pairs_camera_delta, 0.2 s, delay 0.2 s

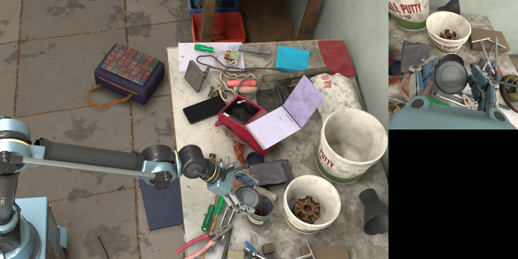R 174 213 1767, 71 47 52, -17 84 -52, 87. Camera 1748, 4 -52 -85

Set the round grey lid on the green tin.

position x=+34 y=+9 z=+4 rotation rx=-2.0 ry=+9.5 rz=-6.0 grip=-27
